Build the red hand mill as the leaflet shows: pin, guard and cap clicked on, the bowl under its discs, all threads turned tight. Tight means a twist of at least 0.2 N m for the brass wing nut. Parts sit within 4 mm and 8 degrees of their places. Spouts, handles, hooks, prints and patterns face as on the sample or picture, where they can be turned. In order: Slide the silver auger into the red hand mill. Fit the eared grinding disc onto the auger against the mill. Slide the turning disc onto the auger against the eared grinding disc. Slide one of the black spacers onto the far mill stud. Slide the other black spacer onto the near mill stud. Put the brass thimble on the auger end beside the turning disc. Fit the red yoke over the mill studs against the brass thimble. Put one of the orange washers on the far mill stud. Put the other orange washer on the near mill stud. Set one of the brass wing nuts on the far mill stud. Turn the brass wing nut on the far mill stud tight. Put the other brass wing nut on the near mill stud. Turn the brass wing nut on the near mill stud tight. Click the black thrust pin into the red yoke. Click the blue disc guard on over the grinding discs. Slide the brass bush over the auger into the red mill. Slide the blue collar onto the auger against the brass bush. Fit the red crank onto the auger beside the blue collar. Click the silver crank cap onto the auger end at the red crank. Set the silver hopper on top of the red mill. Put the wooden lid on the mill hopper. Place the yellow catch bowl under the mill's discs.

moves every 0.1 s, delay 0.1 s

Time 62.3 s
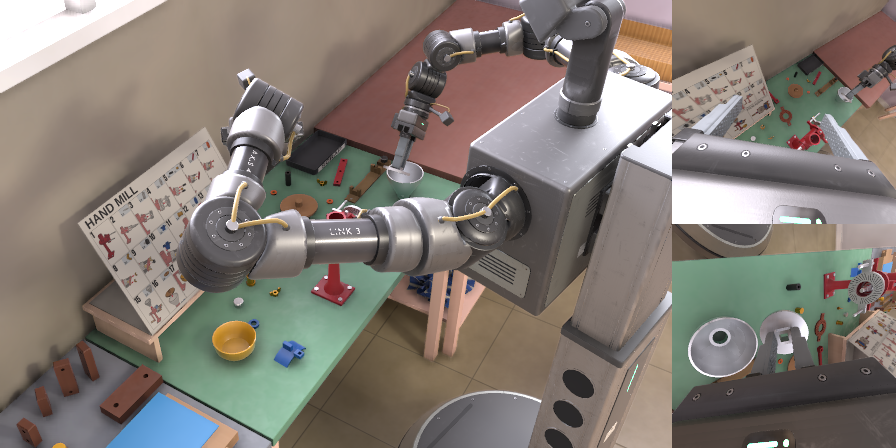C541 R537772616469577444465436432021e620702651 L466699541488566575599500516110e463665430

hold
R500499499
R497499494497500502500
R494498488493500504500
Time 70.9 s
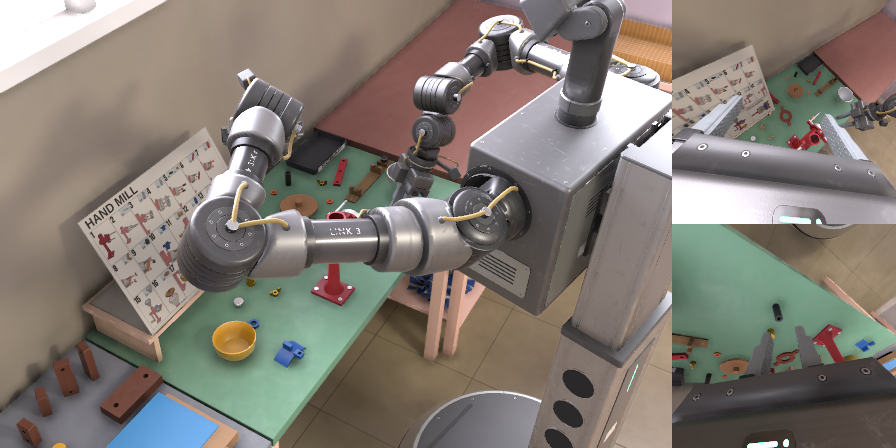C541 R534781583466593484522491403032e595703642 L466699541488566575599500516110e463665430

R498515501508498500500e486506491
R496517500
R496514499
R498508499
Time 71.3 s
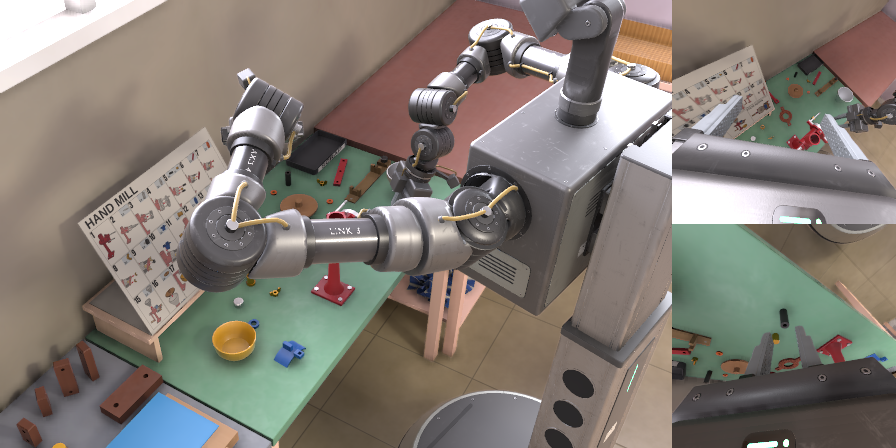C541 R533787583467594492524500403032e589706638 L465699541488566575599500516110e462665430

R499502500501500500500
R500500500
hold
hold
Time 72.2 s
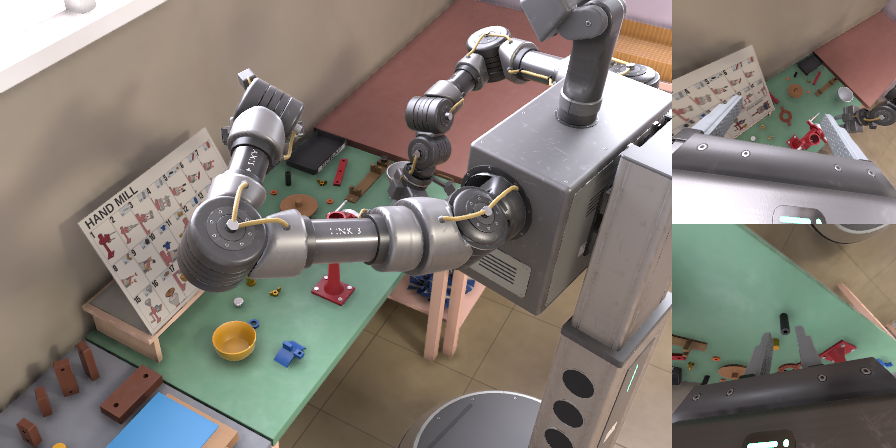C541 R532792583467594492524500403032e589709637 L466699541488566575599500516110e463665430

R494517498
R496513498
R497507499
hold
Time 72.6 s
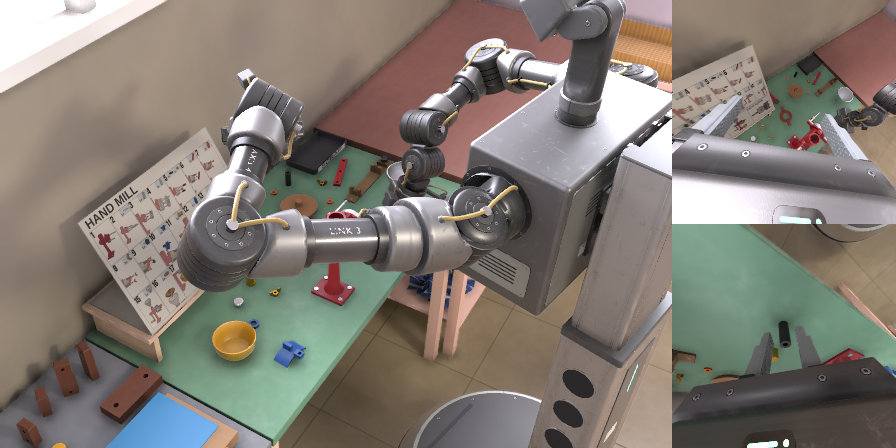C541 R530799582467594492524500403032e588715635 L466699541488566575599500516110e463665430

hold
hold
R501500500500500500468
hold
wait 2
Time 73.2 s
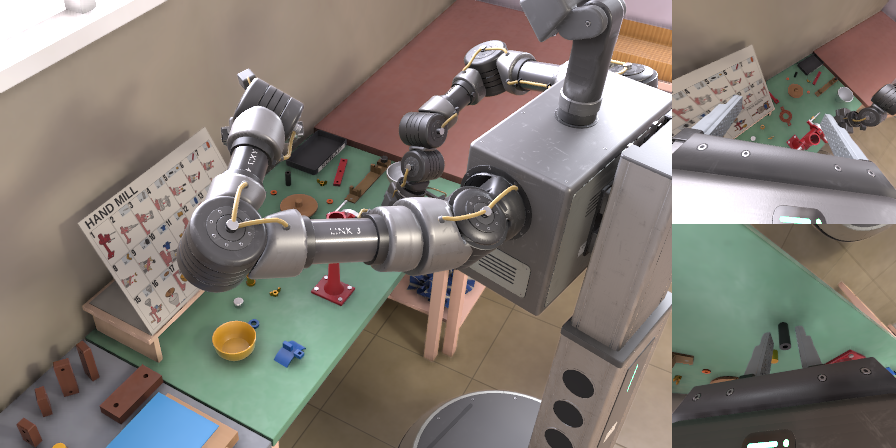C541 R529800582467594492524500403031e588716635 L466699541488566575599500516110e462665430

hold
hold
hold
hold
R504489501
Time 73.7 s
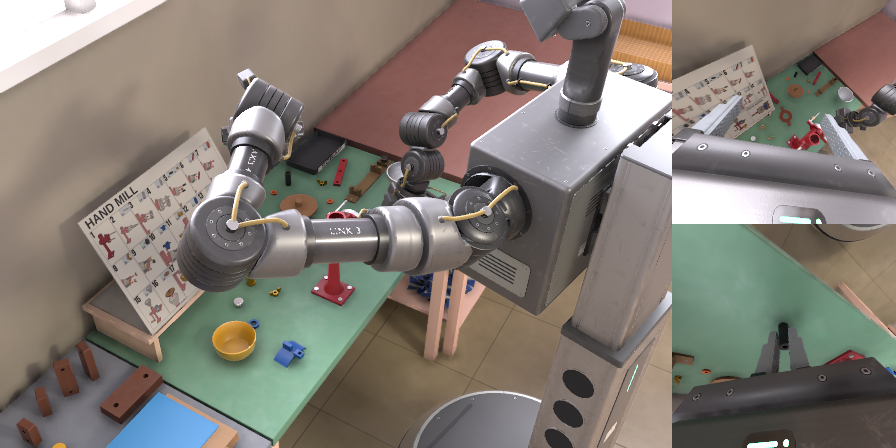C541 R530800582467594491524500403014e588716635 L466699541488566575599500516110e463665430

R507478502
R509471503498501500500e503476509
R509471503496502500500e507477510
R505476503494503500500
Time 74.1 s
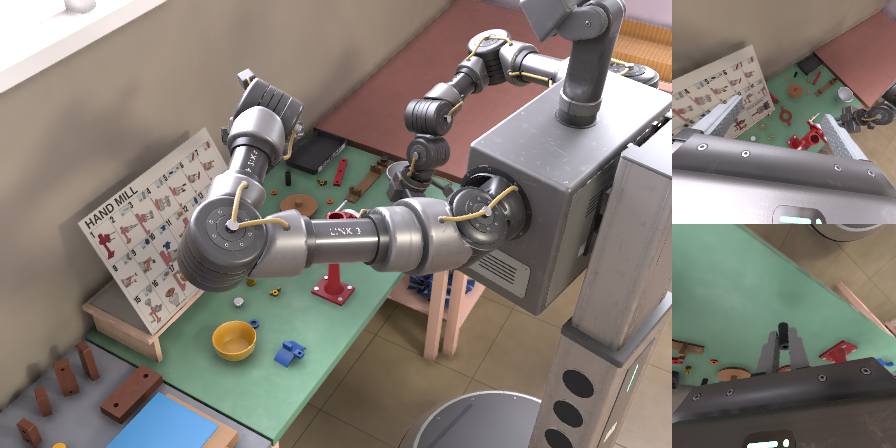C541 R532791583466594490523498403014e589710638 L466699541488566575599500516110e463665430

R501483502491505500500
R498491502487507500500
R495494502484507500500
R493495503483508500500
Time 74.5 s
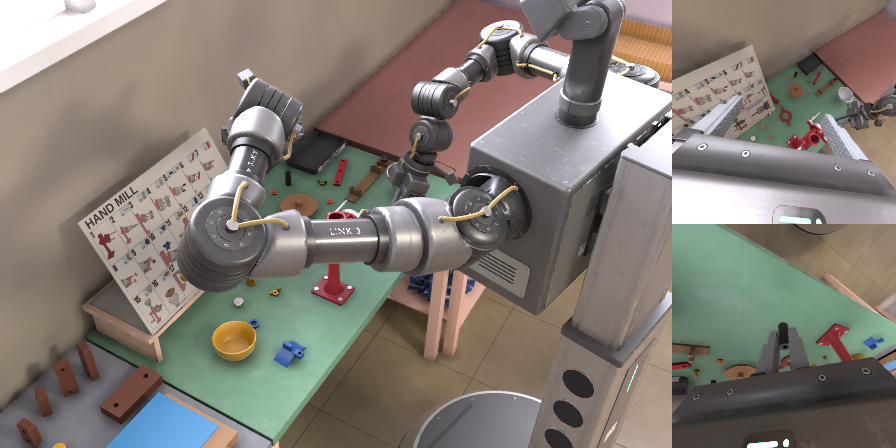C541 R533784584465591479515483403014e596707642 L466699541488566575599500516110e463665430

R493495503483508501500
R494495502483508501500
R493494503483509500500
R493494503483509500500
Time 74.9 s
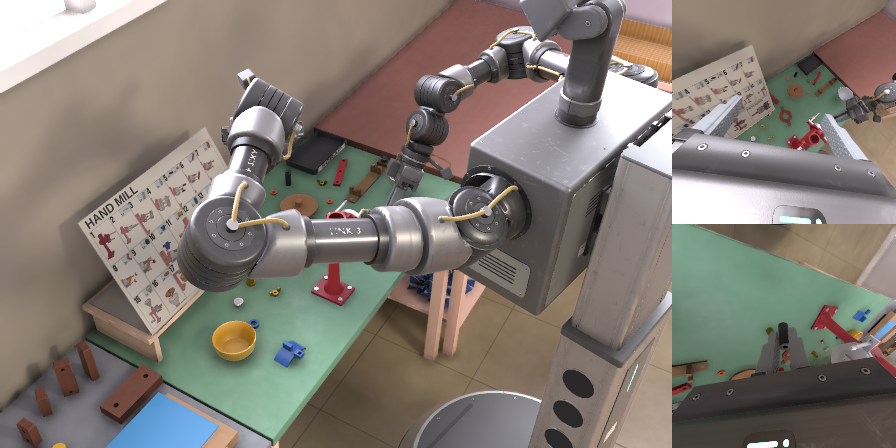C541 R530782585461583461504459409014e606711645 L466699541488566575599500516110e463665430

R493494502483508501500
R493494503483508501500
R493494503483509500500
R493494503483509500500
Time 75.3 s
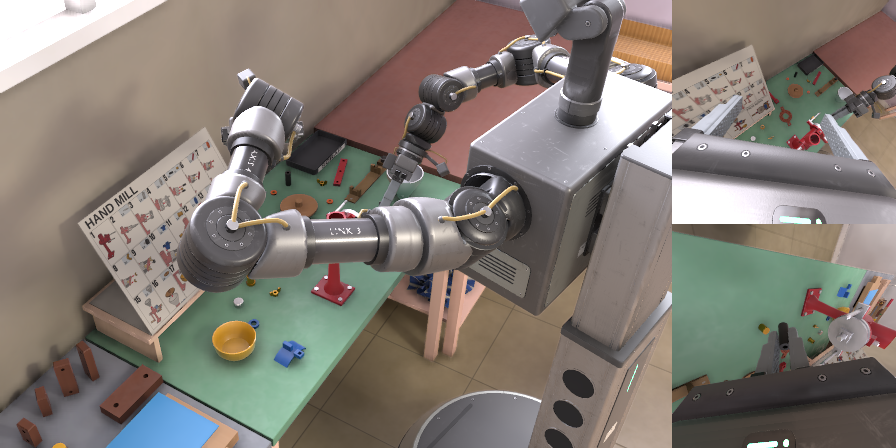C541 R527780586455572447493438422014e614716646 L466699541488566575599500516110e463665430

R492493504483509501500
R493493504483508501500
R493493503483508501500
R493493504483509500500
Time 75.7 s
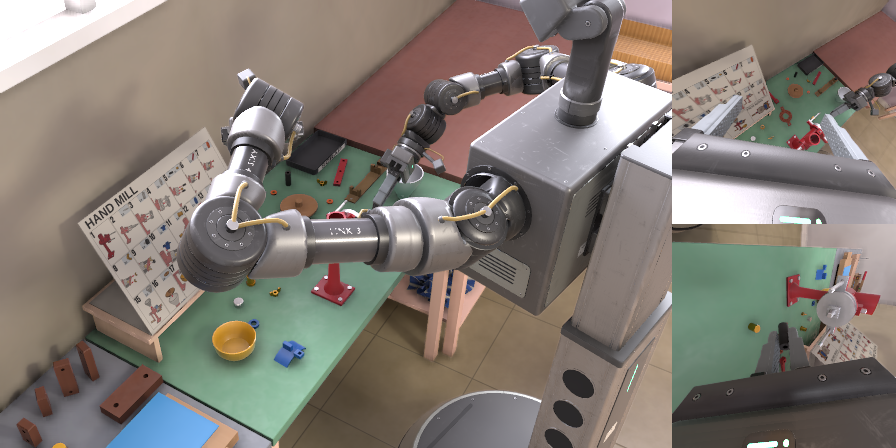C541 R523777588447556437485420442014e620722645 L466699541488566575599500516110e463665430

R493494505483509500500e511513497
R493493505483508501500
R492493505483508501500
R492493505484509500500
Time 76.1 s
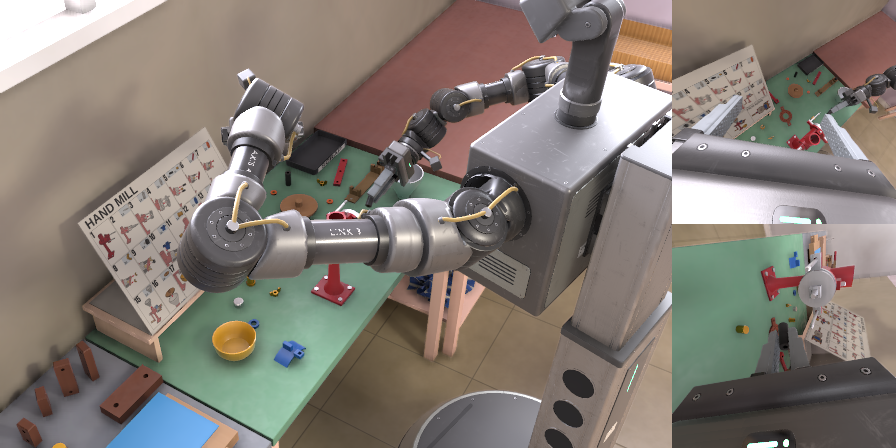C541 R520774590438539432479408466014e624728644 L466699541488566575599500516110e463665430

R493493505483509500500
R493493505483509501500
R493493505483508501500
R493494504485507501500
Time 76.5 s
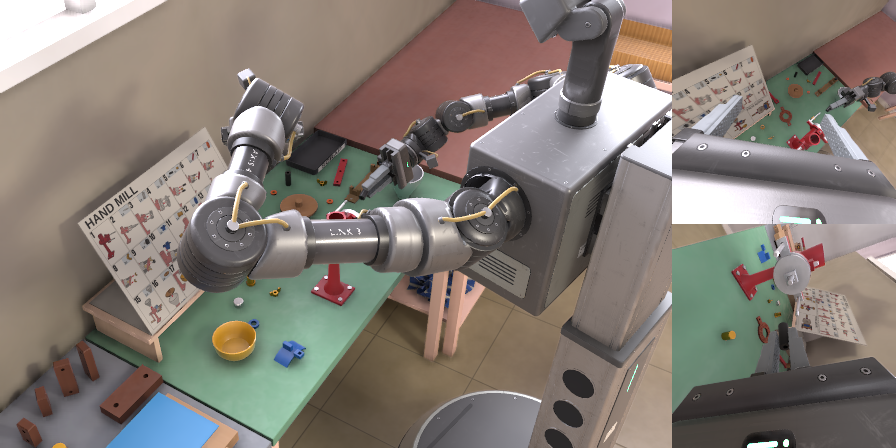C541 R517771592429522433477403492014e628736640 L466699541488566575599500516110e463665430

R493495502487507500500
R491496495490505500500
R489497488493504500500
R489498486
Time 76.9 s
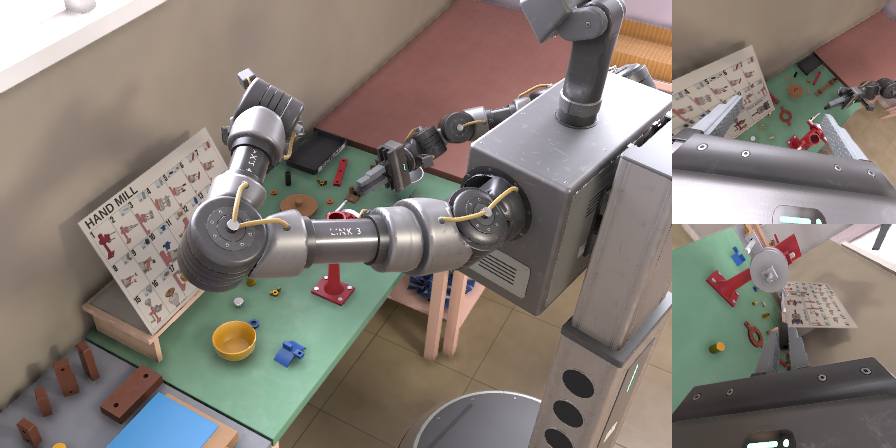C541 R513769591424510436477403512014e630743636 L466699541488566575599500516110e463665430

R491499487499501500500
R495500493
R498500497
hold
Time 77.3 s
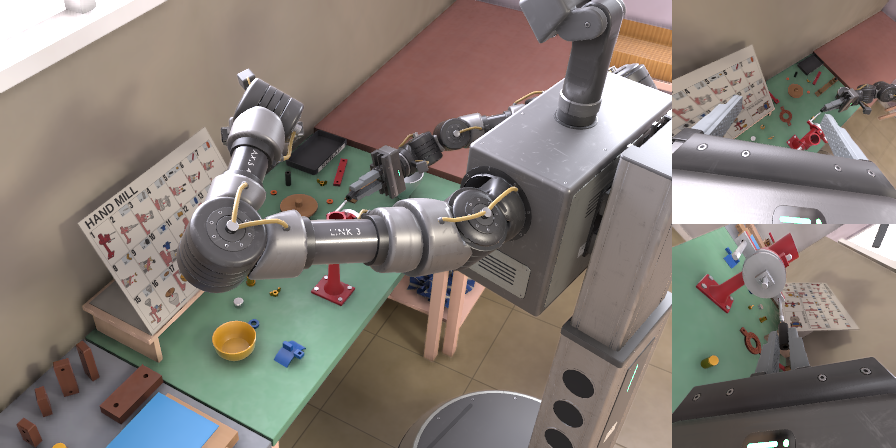C541 R510769587423509437478404514014e627746633 L466699541488566575599500516110e463665430

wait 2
R500500499
R500501498
R500501497
R499501497
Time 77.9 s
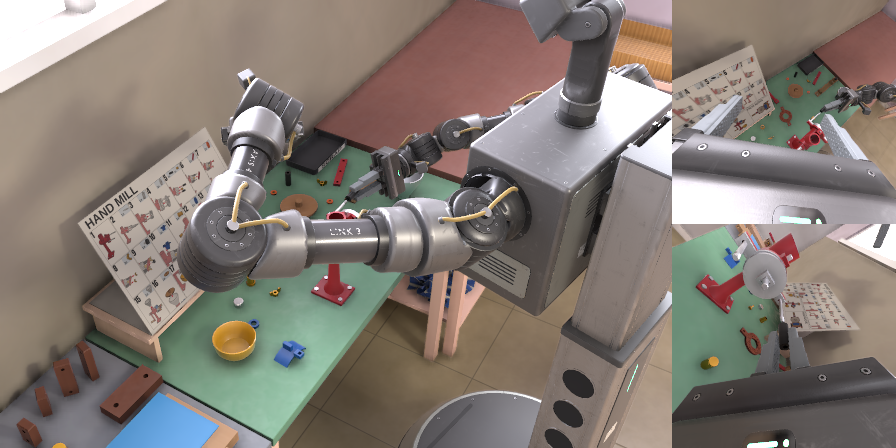C541 R510769586423509437478404514014e627746633 L466699541488566575599500516110e463665430

R499500497
R498500497
R498500496
R498500496
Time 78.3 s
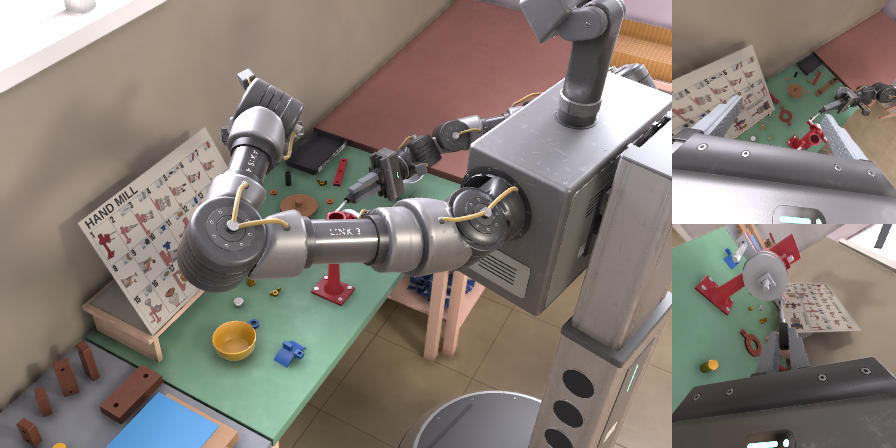C541 R509769585423509437478404514014e626747633 L466699541488566575599500516110e463665430

R498500496
R498500496
R498500497
hold
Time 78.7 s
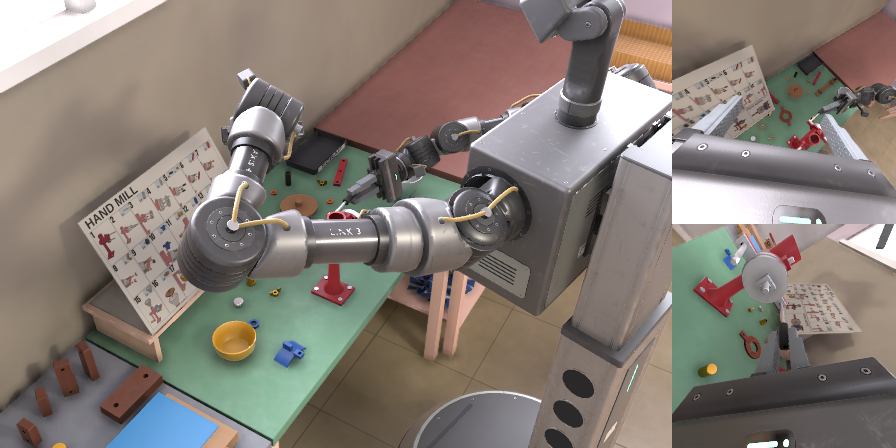C541 R508769583423509437478404514014e625747632 L466699541488566575599500516110e463665430

hold
hold
R497500495e496498500
R494500489
R491500485
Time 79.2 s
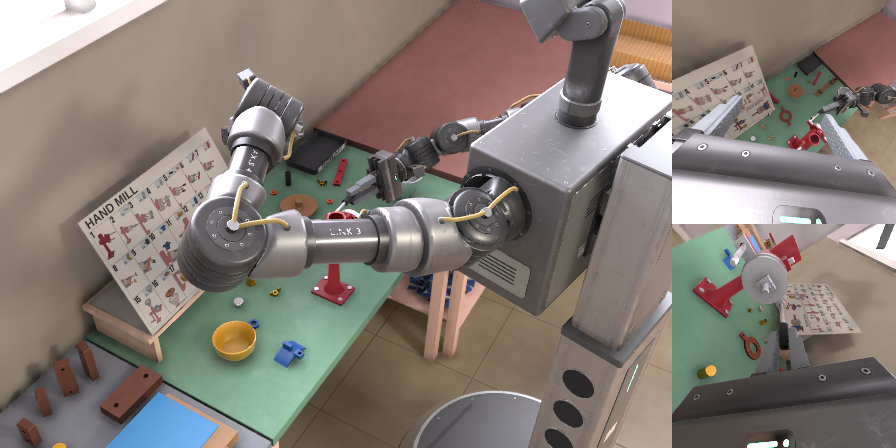C541 R508769582423509437478403514014e624747632 L466699541488566575599500516110e463665430

R488500479
R486500476500499500500
R489500482
R492500487
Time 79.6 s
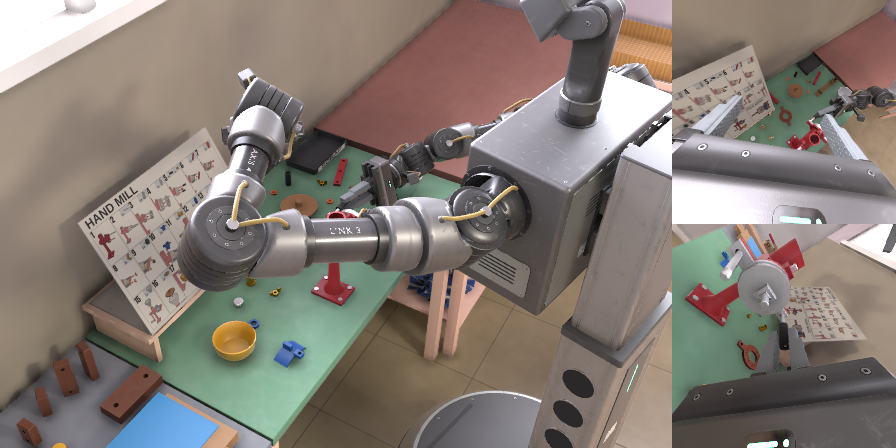C541 R504769576423509437478403514014e620749629 L465699541488566575599500516110e463665430

R495500491
R497500494
hold
hold
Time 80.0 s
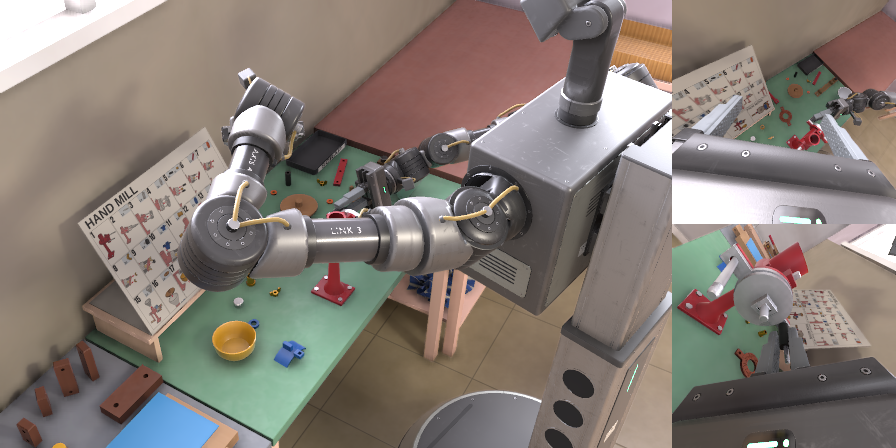C541 R501769572423508437478403514014e617751627 L466699541488566575599500516110e463665430

hold
R500500499500500500514
hold
hold
hold
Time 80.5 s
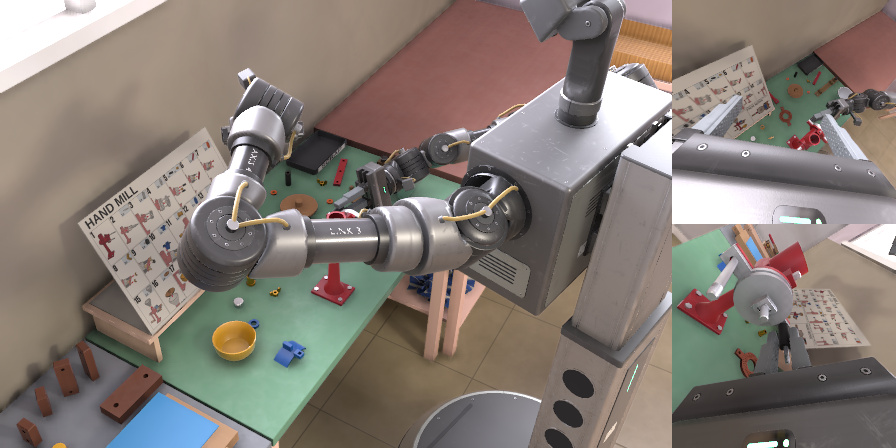C541 R501769571423509437478403514024e617751627 L466699541488566575599500516110e463665430

R500500500
hold
hold
hold
R506500510500500500504
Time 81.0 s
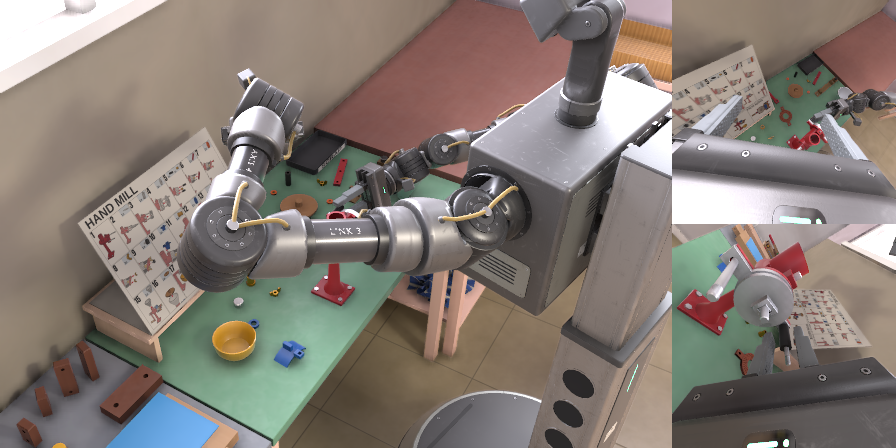C541 R501769571423509437478403514028e617751627 L466699541488566575599500516110e463665430

R512500520
R518500530
R520500535501500499500e521485517
R519501534503499497500
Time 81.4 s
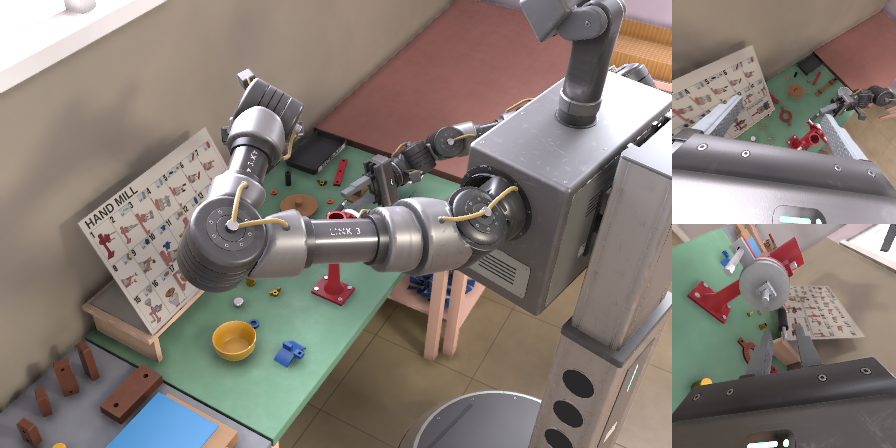C541 R508769583423509437477403513032e624747632 L466699541488566575599500516110e463665430

R515502531506499495500
R510503526509499493500
R508504525511499491500
R508505526513500489500
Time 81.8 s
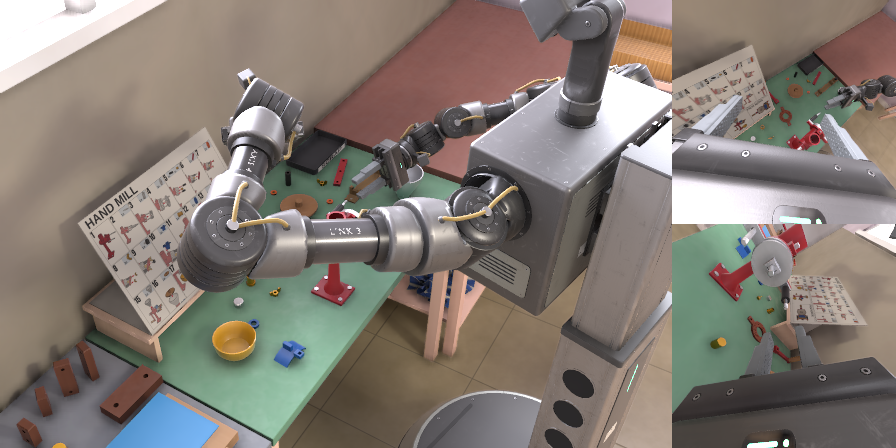C541 R513770593425522438470405504032e627740637 L466699541488566575599500516110e463665430

R508506528514500489500
R508505528515499489500
R509505529515499488500
R509505529515499488500
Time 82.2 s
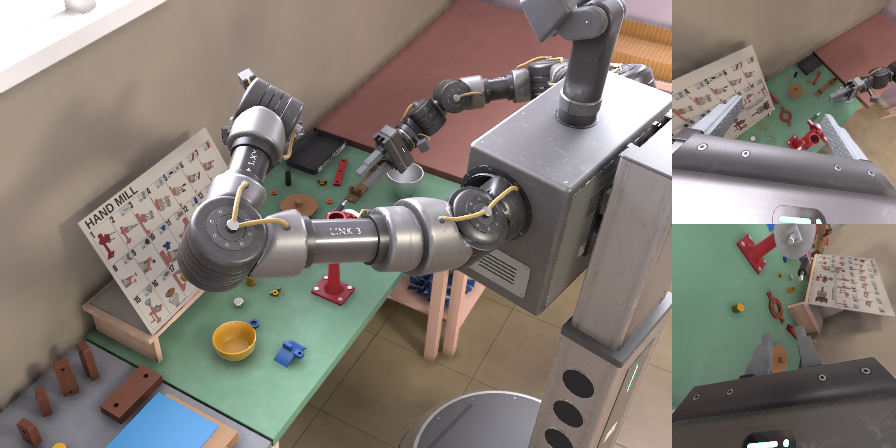C541 R516772605431546445455412484032e627729644 L466699541488566575599500516110e463665430

R509505529515499488500e490470510
R509504530515500488500e488470509
R509504529514500488500e487472507
R508504525512500490500e489480504
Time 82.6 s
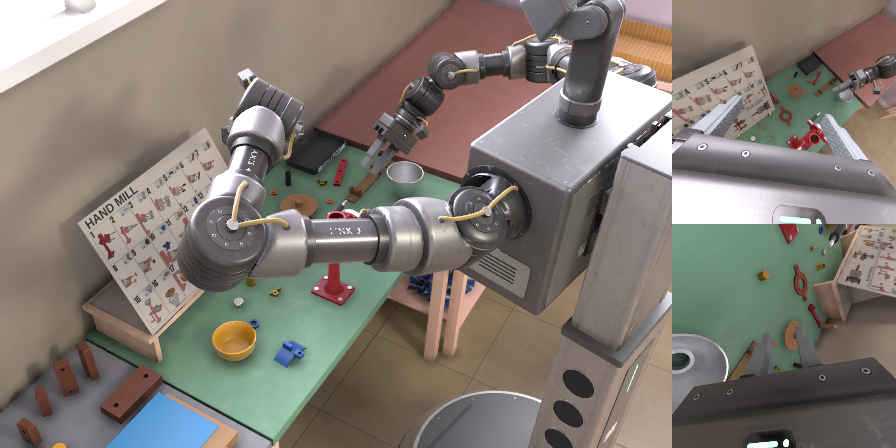C541 R520774618441568457441427466032e623717648 L466699541488566575599500516110e463665430

R507503522510499492500e489482503
R505503516508499493500e491487501
R503501510505500495500
R502500505503500498500
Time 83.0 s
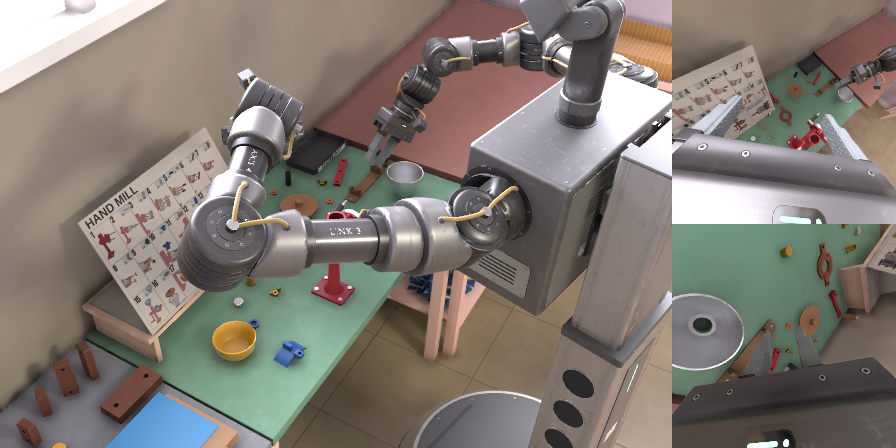C541 R523776626450579466433439457032e619709649 L466699541488566575599500516110e463665430

hold
hold
hold
B500500504
B500500516
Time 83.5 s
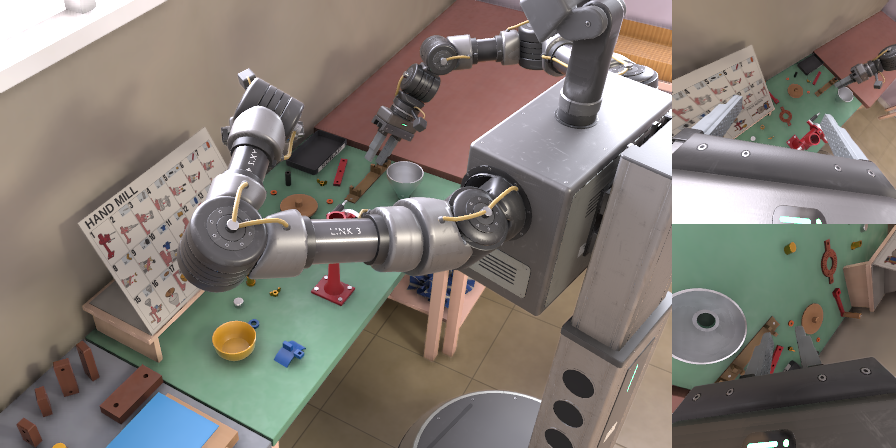C541 R523776627451581467433441456032e618708650 L466699541488566575599500516110e463665430

B500500532
R498500498 L499500498 B500500548
L499500497 B500500560
L499500497 B500500567
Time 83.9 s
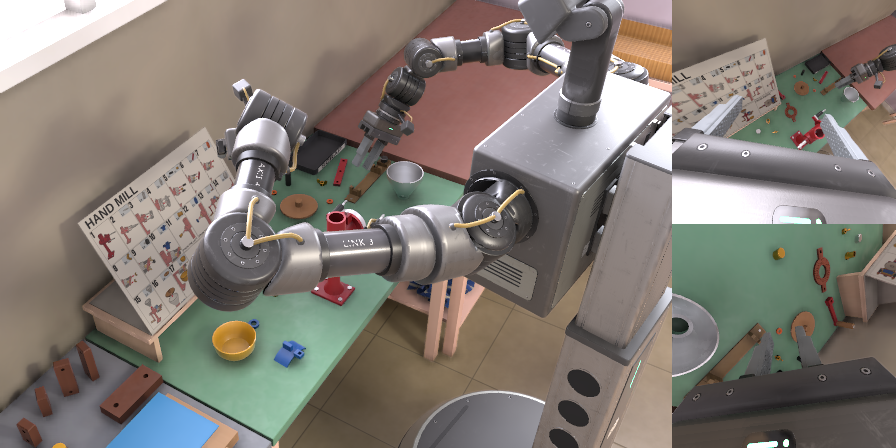C541 R513776620453580463437440450032e605708650 L463699529481566573597500525110e469665418

R500499499 B500500568
B500500566
B500500559
B500500548
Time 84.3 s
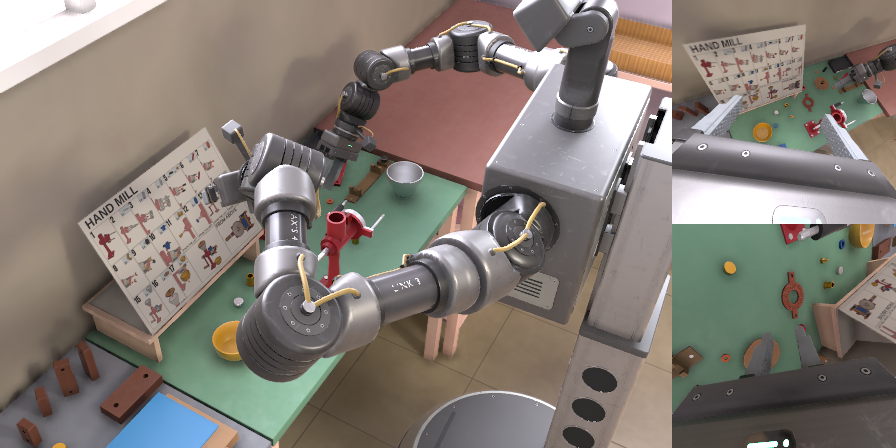C541 R490776598462580455448441439032e575708647 L459699499467565568590500543110e488665392

B500500533
R501500502 L501500502 B500500516
R501500503 L501500504
hold
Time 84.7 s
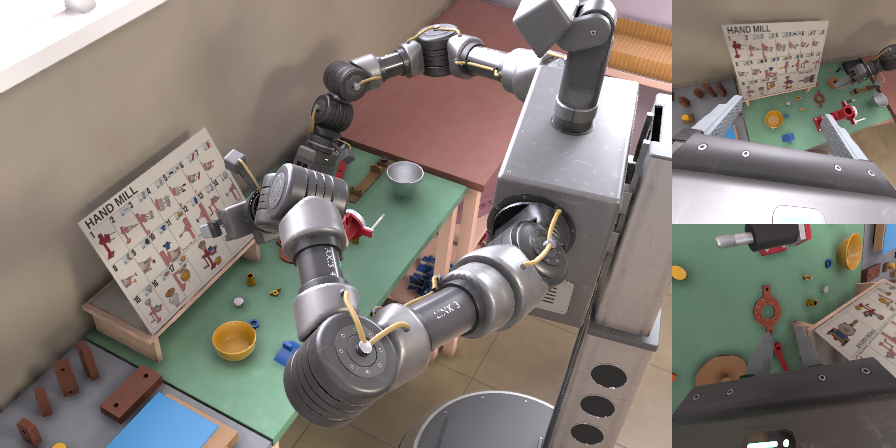C541 R480776585467581451455441433032e559708643 L460699483460565564585500553110e501665380

L500499501
hold
hold
R501500500
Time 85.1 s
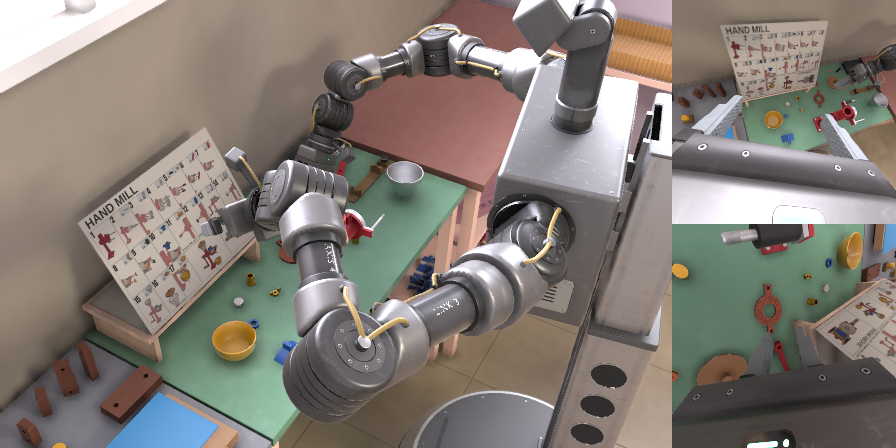C541 R480776586467580451455441433032e560708643 L460699484460566564585500553110e500665381

L500500501
hold
hold
hold
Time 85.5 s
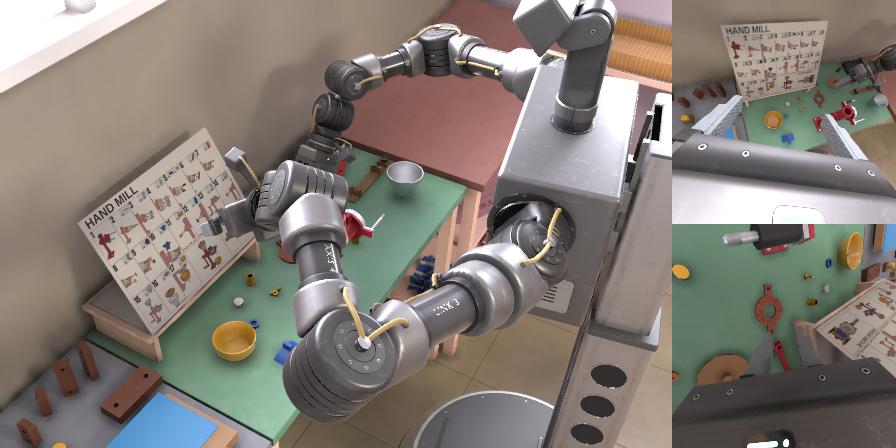C541 R481776586467580451455441433032e560708643 L460699484460566564585500553110e500665381

R499501511504500499500
R497502524508500498500
R495504536512500497500
R494506544515500496500
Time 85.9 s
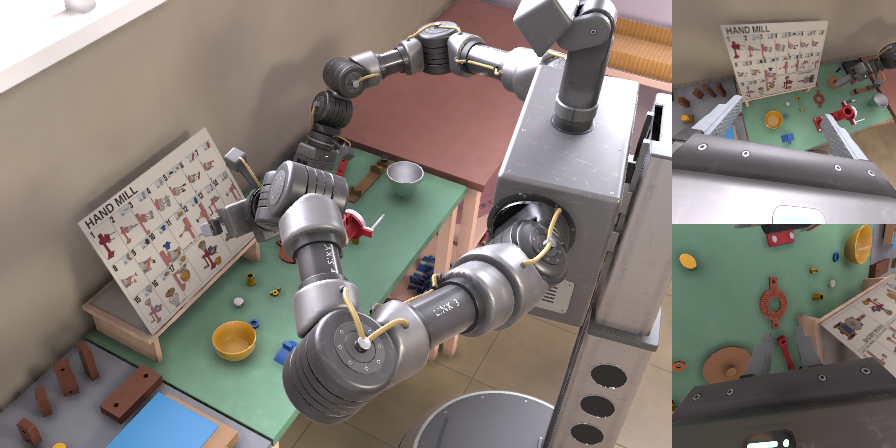C541 R480776593468585457454447429032e558705643 L460699484460566564585500553110e500665381

R493505550517501495500
R493504554519501495500
R493504555519500495500e483481489
R493505555519500495500e480483486
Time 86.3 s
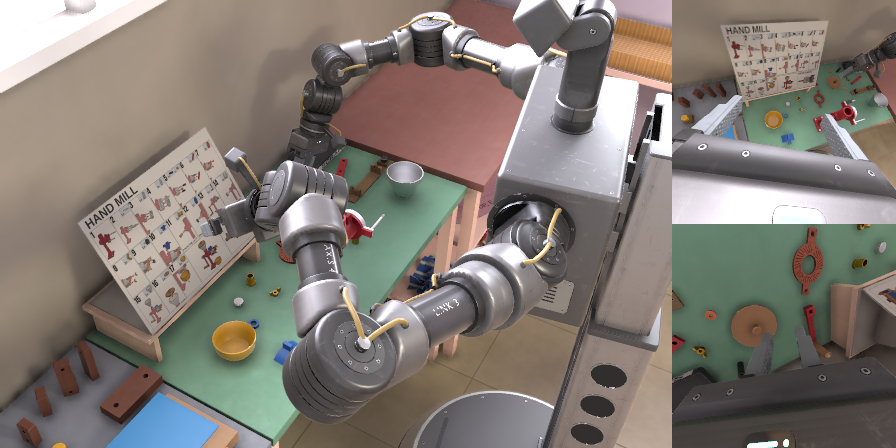C541 R477778612474594477451466420032e554700640 L460699484460566564585500553110e500665381

R493504552518501495500
R494505546516501496500
R494511538513501496500
R494516528510500497500
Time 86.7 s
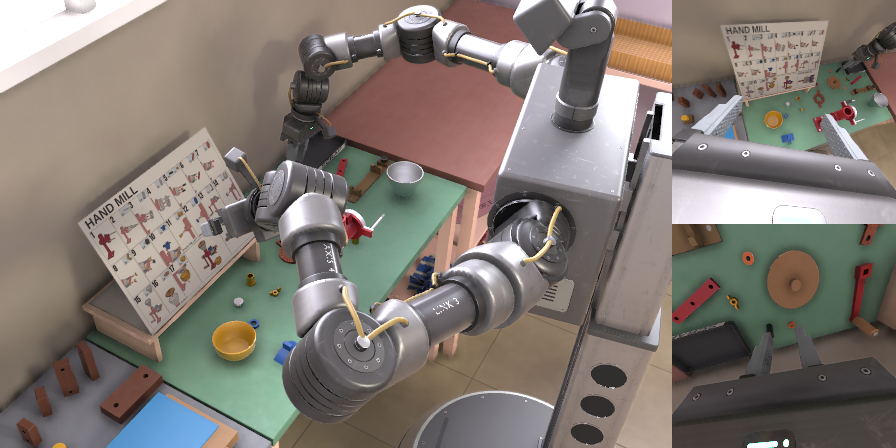C541 R475780633480598501449491415032e546695634 L460699484460566564585500553110e500664381

R495518516506500499500
R497516507
R499510502
hold
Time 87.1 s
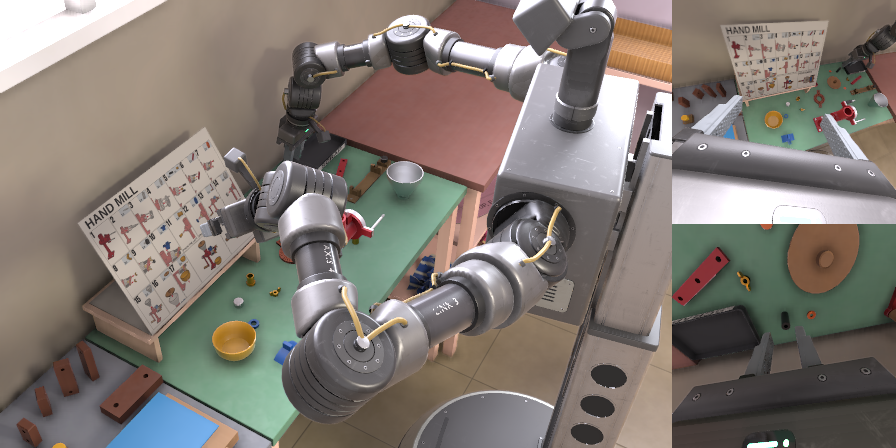C541 R472787642483598510448500414032e542698629 L460699484460566564585500553110e500664381

hold
R500500500
hold
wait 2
R498509500
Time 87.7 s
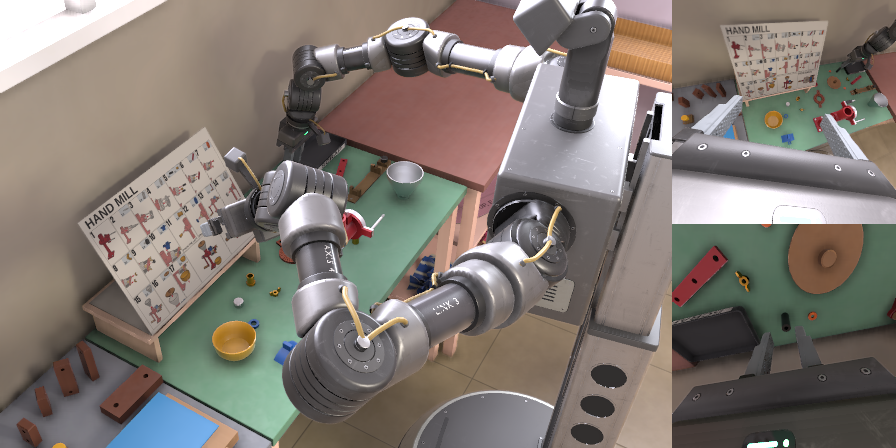C541 R472788642483598510448500414032e541699629 L460699484460566564585500553110e500664381

R495518500
R494523501
R495521501
R497518501
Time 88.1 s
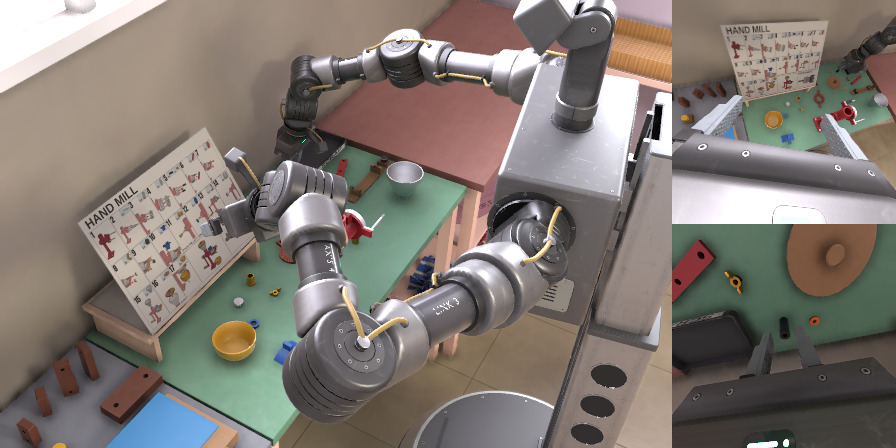C541 R470795642483598510448500414032e539704624 L460699484460566564585500553110e500664381

R498514502
hold
R499502500
hold
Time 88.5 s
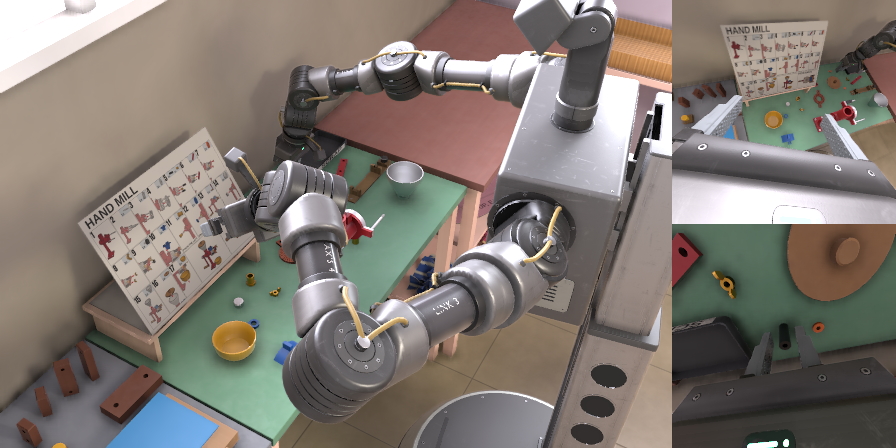C541 R470800643483598510448500414032e536709619 L460699484460566564585500553110e500664381

hold
R500500500500500500468
hold
hold
hold
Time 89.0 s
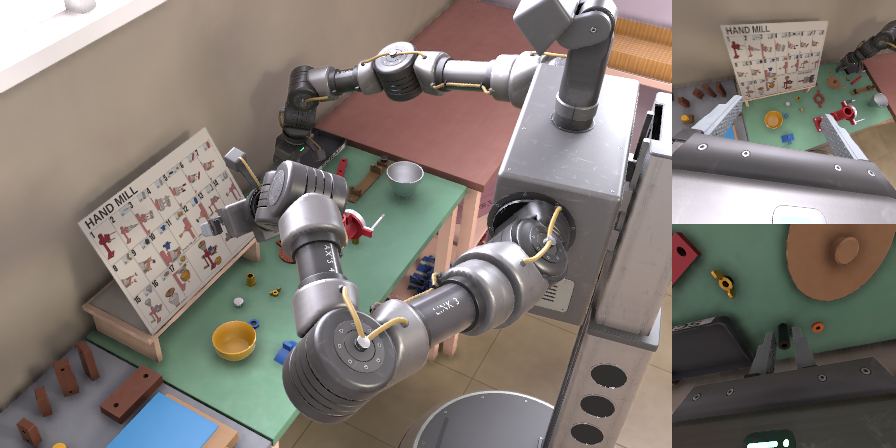C541 R470800642483598510448500414016e536709619 L460699484460566564585500553110e500664381

hold
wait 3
R502489499
R505477497
R509468494498500501500
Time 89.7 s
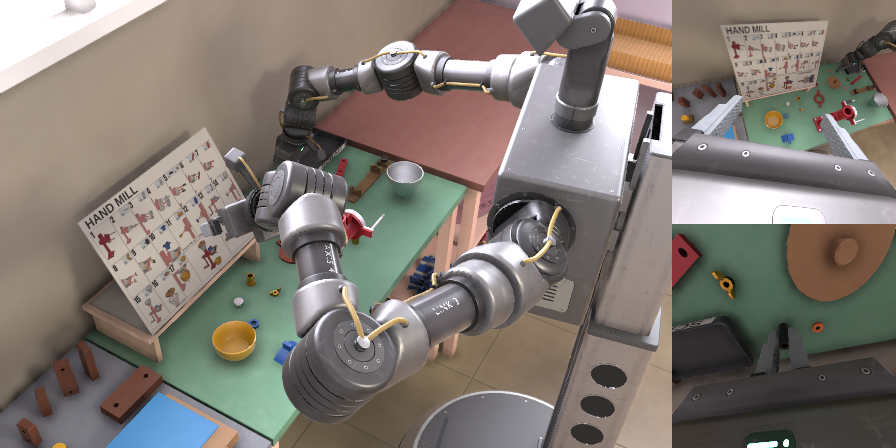C541 R470799642483598510448500414014e537707620 L460699484460566564585500553110e500664381

R513468490495500502500e525476534
R516475486492500504500e529482535
R519485481489500506500
R521491477486500508500
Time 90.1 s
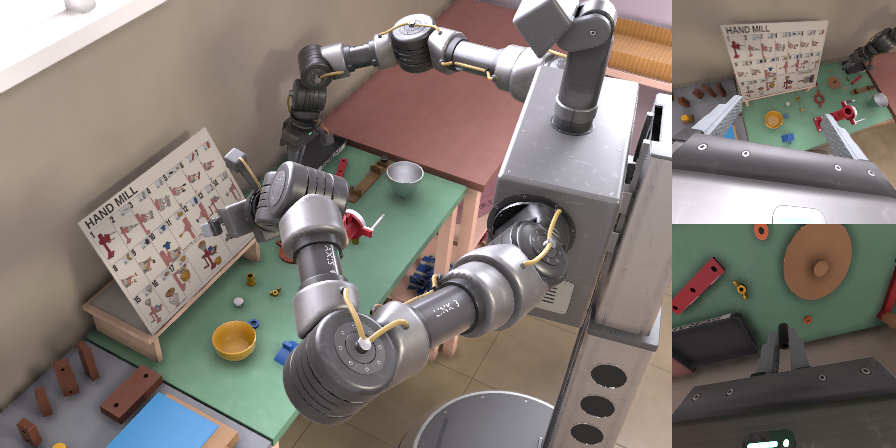C541 R476786637478598503448491415014e551698638 L460699484460565564585500553110e500665381

R525495475484500509500
R525495474483500510500
R526495473483499510500
R526494473483499510500
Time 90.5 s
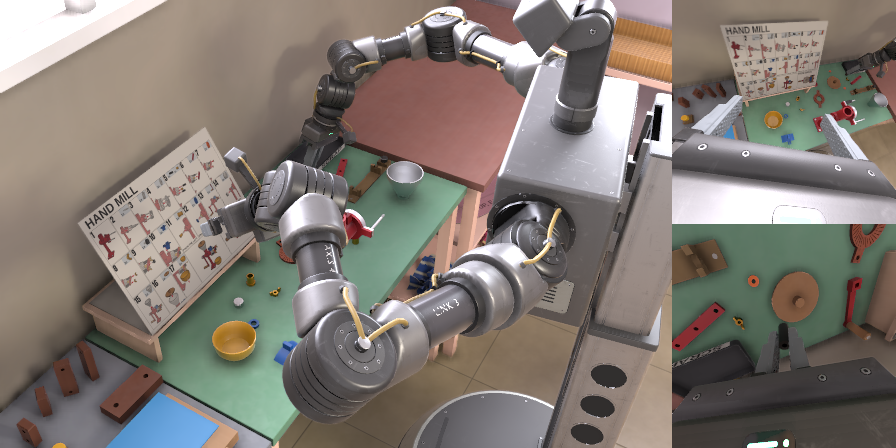C541 R484783628467593485450469419014e566701648 L460699484460566564585500553110e500665381

R526494473482500510500
R526494474482500510500e545510514
R527494474483500510500
R527494474483499510500
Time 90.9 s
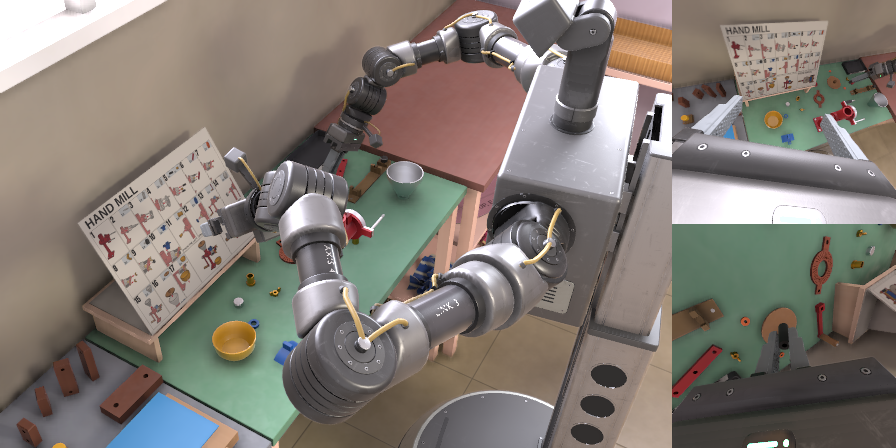C541 R495780617454581463457444429014e585706656 L460699484460566564585500553110e500665381

R527493474482499510500
R526492474482500510500
R526492475483500510500
R527493476484500510500
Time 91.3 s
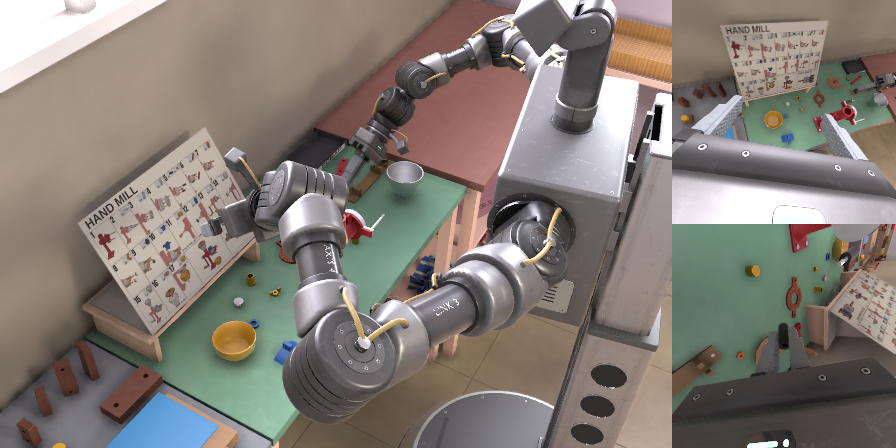C541 R507777606444562445467423446014e603711658 L460699484460566564585500553110e500665381

R527492476483500510500
R527492476483500510500
R527492476483500510500
R527491476483500510500
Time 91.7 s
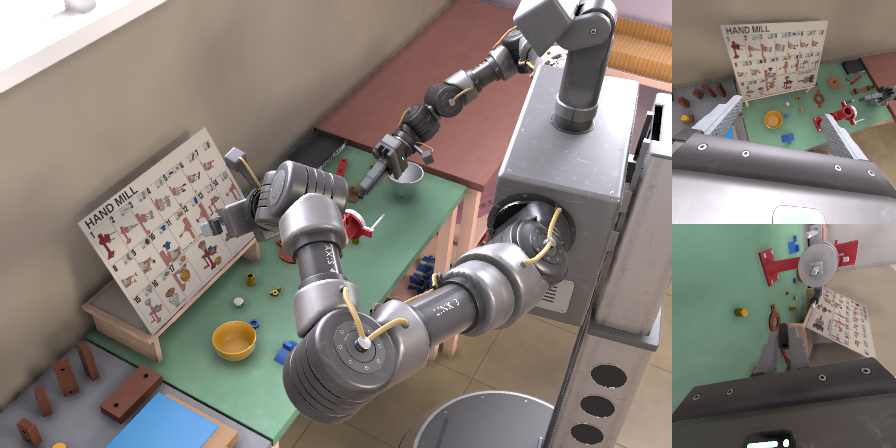C541 R518774595436539433479408467014e616715658 L460699484460566564585500553110e500665381

R526491477484500510500e513510496
R524493479486500509500
R520494480487500508500
R511495478490500506500
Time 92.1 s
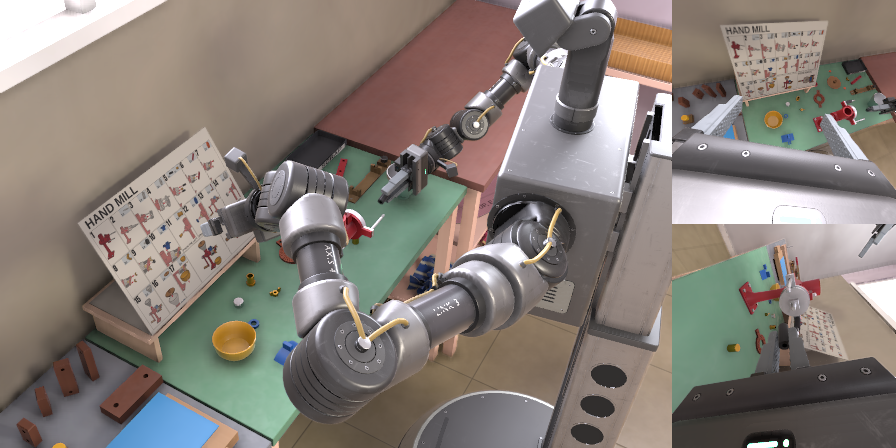C541 R529770586432513427493401489014e622719656 L460699484460566564585500553110e500665381

R503496476493500504500
R496498479496500502500
R494500484
R496500492
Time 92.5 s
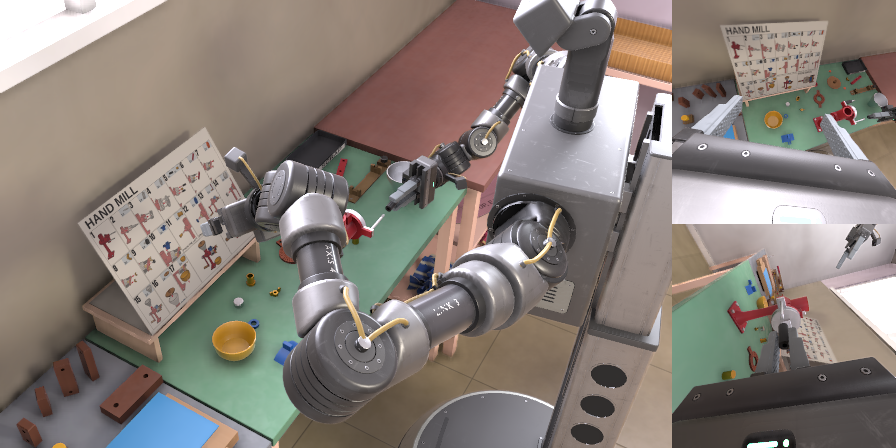C541 R531768576432500427499400500014e621726653 L460699484460566564585500553110e500665381

hold
R500500500
hold
hold
R499500499
